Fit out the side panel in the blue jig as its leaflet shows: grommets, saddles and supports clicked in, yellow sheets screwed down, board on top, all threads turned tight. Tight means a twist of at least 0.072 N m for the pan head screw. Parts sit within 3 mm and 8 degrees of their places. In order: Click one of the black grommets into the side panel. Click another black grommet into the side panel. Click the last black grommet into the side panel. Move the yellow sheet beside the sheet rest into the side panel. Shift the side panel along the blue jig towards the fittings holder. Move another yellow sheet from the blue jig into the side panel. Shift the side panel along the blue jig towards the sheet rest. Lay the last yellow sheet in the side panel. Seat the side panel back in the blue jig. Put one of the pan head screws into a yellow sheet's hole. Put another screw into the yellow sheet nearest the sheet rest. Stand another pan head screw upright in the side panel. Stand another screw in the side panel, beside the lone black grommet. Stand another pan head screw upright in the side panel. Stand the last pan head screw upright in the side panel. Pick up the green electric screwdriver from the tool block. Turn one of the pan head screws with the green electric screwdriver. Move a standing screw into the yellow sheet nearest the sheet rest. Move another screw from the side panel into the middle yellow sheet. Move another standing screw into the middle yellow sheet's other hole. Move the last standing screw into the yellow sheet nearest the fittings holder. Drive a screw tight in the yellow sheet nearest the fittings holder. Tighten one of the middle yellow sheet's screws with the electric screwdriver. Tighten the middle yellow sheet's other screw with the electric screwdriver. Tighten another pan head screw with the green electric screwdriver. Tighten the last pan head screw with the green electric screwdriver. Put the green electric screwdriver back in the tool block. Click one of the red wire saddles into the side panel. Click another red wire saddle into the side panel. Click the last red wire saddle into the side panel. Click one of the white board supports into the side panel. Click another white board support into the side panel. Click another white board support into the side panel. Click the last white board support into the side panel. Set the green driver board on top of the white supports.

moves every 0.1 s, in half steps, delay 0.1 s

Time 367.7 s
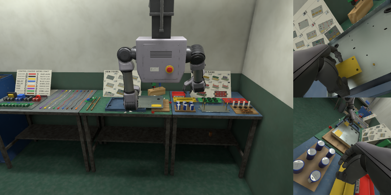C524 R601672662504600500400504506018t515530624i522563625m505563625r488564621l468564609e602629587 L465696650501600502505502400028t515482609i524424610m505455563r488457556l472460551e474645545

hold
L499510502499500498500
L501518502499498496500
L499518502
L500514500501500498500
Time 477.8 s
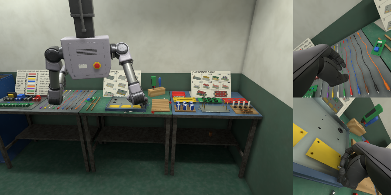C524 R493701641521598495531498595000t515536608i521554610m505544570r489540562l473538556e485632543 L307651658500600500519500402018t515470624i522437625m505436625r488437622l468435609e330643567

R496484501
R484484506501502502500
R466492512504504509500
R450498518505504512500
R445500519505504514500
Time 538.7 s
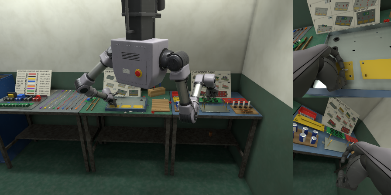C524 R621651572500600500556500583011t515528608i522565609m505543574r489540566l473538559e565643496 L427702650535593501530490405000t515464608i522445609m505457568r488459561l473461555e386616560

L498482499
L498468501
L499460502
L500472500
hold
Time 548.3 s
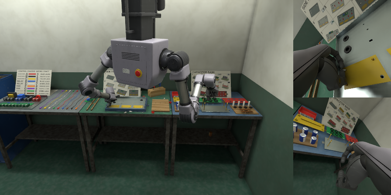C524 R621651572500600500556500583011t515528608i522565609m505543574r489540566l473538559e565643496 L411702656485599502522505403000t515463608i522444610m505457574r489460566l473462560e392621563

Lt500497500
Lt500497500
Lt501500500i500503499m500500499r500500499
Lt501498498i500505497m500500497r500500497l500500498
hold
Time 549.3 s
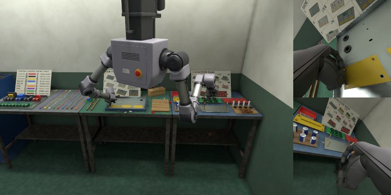C524 R621651572500600500556500583011t515528608i522565609m505543574r489540566l473538559e565643496 L411702656485599502522505403000t515461608i522444610m505457569r489460561l473462556e392621563

L500496500m500500497r500499497l500500498
L498492499
L498486501m500500497r500499498l500499498
L499484502
L502488501m500499498r500499499l500499498
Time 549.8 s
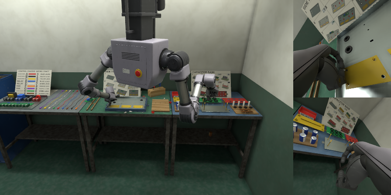C524 R621651572500600500556500583011t515528608i522565609m505543574r489540566l473538559e565643496 L411700656485599502522505403000t515461608i522444610m505456565r488459557l473462553e390620563

L500496500
hold
Lm500499499r500499499l500499499
L504500499
L529500491
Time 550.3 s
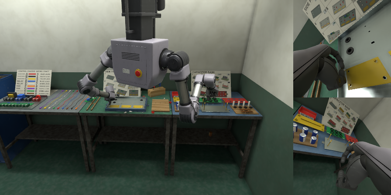C524 R621651572500600500556500583011t515528608i522565609m505543574r489540566l473538559e565643496 L411699656485599502522505403000t515461608i522444610m505455563r488457556l472461551e389619564

L556500484
L570500479
L566500478500498500500
L548502484
L531506492
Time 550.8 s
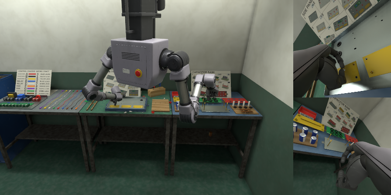C524 R621651571500600500556500583011t515528608i522565609m505543574r489540566l473538559e565643496 L426698651485599502523505403000t515461608i522444610m505455562r488457556l472460551e399628558

L516512496
L505516497
L500510500
hold
hold
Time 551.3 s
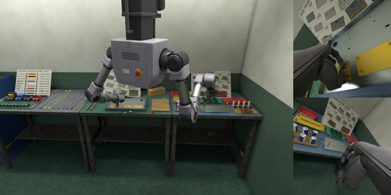C524 R621651572500600500556500583011t515528608i522565609m505543574r489540566l473538559e565643496 L428701650485599502523505403000t515461608i522444610m505455562r488457556l472460551e405632555

hold
Lt501497499i500504498
Lt500499500i500501499
Lt500501500i500499500
hold
Lt500501500i500499500
Lt500504500i500497500m500501503r500501503l500501502
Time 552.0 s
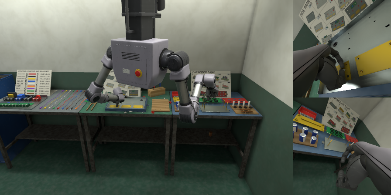C524 R621651572500600500556500583011t515528608i522565609m505543574r489540566l473538559e565643496 L428701650485599502523505403000t515462608i522443610m505455562r488457556l472460551e405632556

Lt500507500i500495500m500502507r500501505l501502505
Lm500502507r500501505l501502506
Lm500501507r500501505l500501505
Lm500500505r500501505l500500504
L500498500r500501504
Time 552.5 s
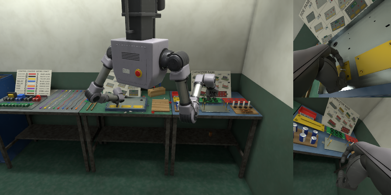C524 R621651572500600500556500583011t515528608i522565609m505543574r489540566l473538559e565643496 L428701650485599502523505403005t515468608i522439610m505457569r488458561l473462556e405632556

L501486498500502500500m500499502r500501503
L501472498
L500468500m500500501
L498472499
L494480498497504487500
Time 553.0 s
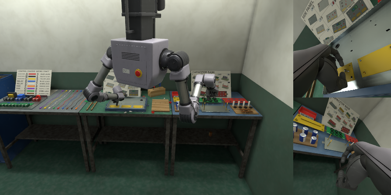C524 R621651572500600500556500583011t515528608i522565609m505543574r489540566l473538559e565643496 L429696650485599502522506403006t515469608i522438610m505456574r489460566l473462559e402629556

L492486500496508474500
L485492500496508468500
L486496498495506465500
L488498497495508464500
L488500497495508465500
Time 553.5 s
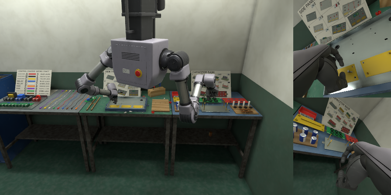C524 R621651572500600500556500583011t515528608i522565609m505543574r489540566l473538559e565643496 L427693650507600499517498401006t515469608i522438610m505457574r489460566l473462559e385614562

L486502498495508465500
L488502499494506467500
L492502498497504481500
L498500499500502494500
hold
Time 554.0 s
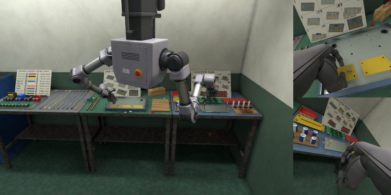C524 R620651572500600500556500583011t515528608i522565609m505543574r489540566l473538559e565643496 L425693649534594494509490401006t515469608i522438610m505457574r489460566l473462559e376600569

hold
L498480501
L498466499
L498476499
L502492499
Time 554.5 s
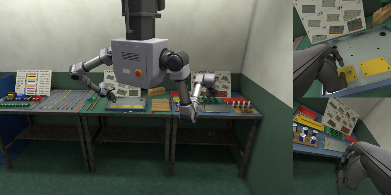C524 R621651571500600500556500583011t515528608i522565609m505543574r489540566l473538559e565643496 L425690649535594494508490401006t515469608i522438610m505457574r489460566l473462559e373593574

hold
hold
B499501500
B495509500
B488522500
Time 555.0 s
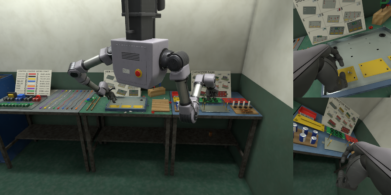C524 R621651572500600500556500583011t515528608i522565609m505543574r489540566l473538559e565643496 L425688649535594493508490401006t515469608i522438610m505457574r489460566l473462559e373590576

B482533500
B480536500
B483530501
B490518501
hold
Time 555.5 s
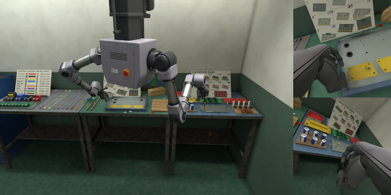C524 R602651573500600500556500583011t515528608i522565609m505543574r489540566l473538559e547643497 L407688650534594494509490401006t515469608i522438610m505457574r489460566l473462559e355591577

hold
hold
hold
hold
hold
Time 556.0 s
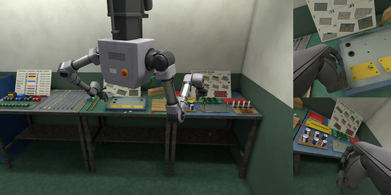C524 R601651573500600500556500583011t515528608i522565609m505543574r489540566l473538559e546643498 L406688650535594494509490401006t515469608i522438610m505457574r489460566l473462559e354591577

L506500500500502500500
L529502501500512500500
L557504503500526500500
L576506501500532500500
L576506501500534500500
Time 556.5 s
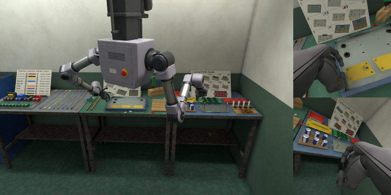C524 R601651573500600500556500583011t515528608i522565609m505543574r489540566l473538559e546643498 L410688650534594491502490401006t515469608i522438610m505457574r489460566l473462559e356597574

L558514501500528500500
L539524502500518500500
L517522498500508500500
L504508499
hold
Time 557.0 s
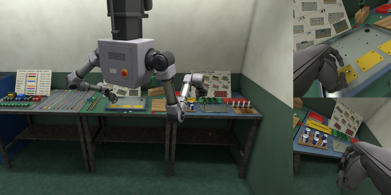C524 R602651573500600500556500583011t515528608i522565609m505543574r489540566l473538559e545643498 L426693650532593483478490403006t515469608i522438610m505457574r489460566l473462559e365612571

hold
L509516504499510502500
L517532506499516502500
L517534506500512500500
L508532502
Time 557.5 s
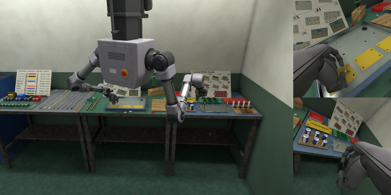C524 R601651573500600500556500583011t515528608i522565609m505543574r489540566l473538559e546643498 L428696651530593481472490404006t515469608i522438610m505457574r489460566l473462559e369617571

L500520500
hold
hold
hold
L499506498
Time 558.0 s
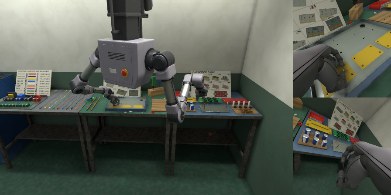C524 R601651573500600500556500583011t515528608i522565609m505543574r489540566l473538559e546643498 L428701651530593480470490405006t515469608i522438610m505457574r489460566l473462559e373621571

L499510498
L501508498
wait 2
Lt501499501i500501501
Lt501495501i500504501
hold
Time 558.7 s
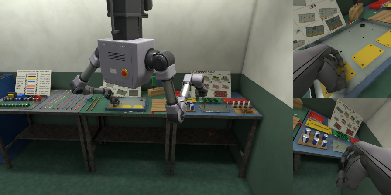C524 R601651573500600500556500583011t515528608i522565609m505543574r489540566l473538559e546643498 L428702651530594481470490405005t515469608i522439609m505457574r489460566l473462559e373621570

Lt500496500i500505500
Lt500497500i500505500
Li500502500
Lt500500499i500501499m500500499r500500499
Lm500500497r500500497l500500498
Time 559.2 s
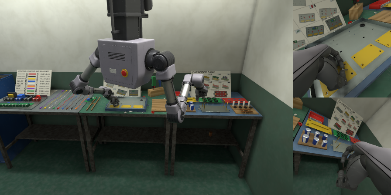C524 R601651573500600500556500583011t515528608i522565609m505543574r489540566l473538559e546643498 L428702651530593481470490405000t516464608i522445610m505457574r489460566l473462559e373621570

Lt500498499i500503499
Lm500500497r500500497l500500497
Lm500500497r500500497
hold
Lm500500497r500499498l500499498
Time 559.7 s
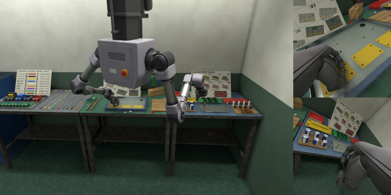C524 R601651573500600500556500583011t515528608i522565609m505543574r489540566l473538559e546643498 L428702651530593481470490405000t516464608i522446609m505456570r489460562l473462556e373621570

L499502498
L500494500
L500484500
L499466502
L499458502
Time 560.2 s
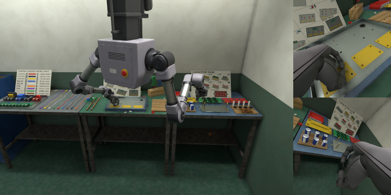C524 R601651573500600500556500583011t515528608i522565609m505543574r489540566l473538559e546643498 L428700651530593481470490405000t516464608i522446609m505456567r488459560l473461554e372620571

L500472500
hold
hold
hold
L491498504507498514500
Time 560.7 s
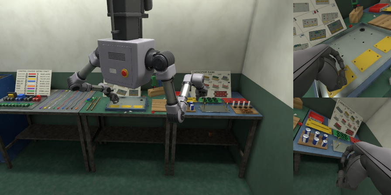C524 R602651573500600500556500583011t515528608i522565609m505543574r489540566l473538559e546643498 L428695651530593481470490405000t516464608i522446609m505456567r488459560l473461554e368615572

L482494506513496528500
L481494503514496533500
L479496503514496535500
L480496505514496535500
L480498505514496535500
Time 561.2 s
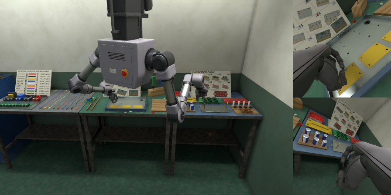C524 R601651573500600500556500583011t515528608i522565609m505543574r489540566l473538559e546643498 L423694653508599491475493403000t516464608i522446609m505456567r488459560l473461554e371619568

L480498505514498535500
L478500505514498533500i500503499
L484514504510498523500
L492528500506498516500t501497499
L496530499i500502499
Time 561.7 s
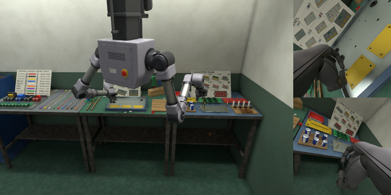C524 R601651573500600500556500583011t515528608i522565609m505543574r489540566l473538559e546643498 L417694654479598502479498402000t516464608i521446609m505456567r488459560l473461554e380628561

L500524500
L499514502
hold
L500500500
hold
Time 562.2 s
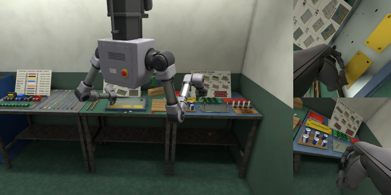C524 R601651573500600500556500583011t515528608i522565609m505543574r489540566l473538559e546643498 L416699655476597504480498402000t516464608i521446610m505456567r488459560l473461554e385631560

L498498499501500502500
L494496500502500507500
L489494503506502510500
L484494504509502515500
L480498505509502519500
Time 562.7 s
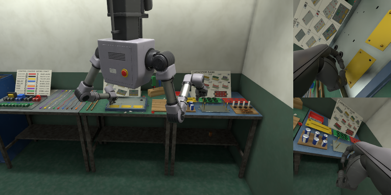C524 R602651573500600500556500583011t515528608i522565609m505543574r489540566l473538559e546643498 L415698655471596506479500402000t516464608i521446610m505456567r488459560l473461554e385631559

L486504505
L493506504
L495504505
hold
hold
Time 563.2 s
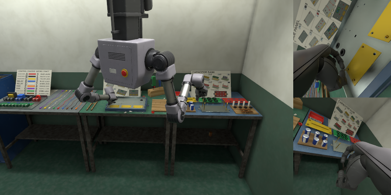C524 R601651573500600500556500583011t515528608i522565609m505543574r489540566l473538559e546643498 L411699656464593510478502402000t516464608i521446610m505456567r488459560l473461554e386632559

hold
L499502502
L498504501
L498504501
L500502500501500502500
L502500501504502507500
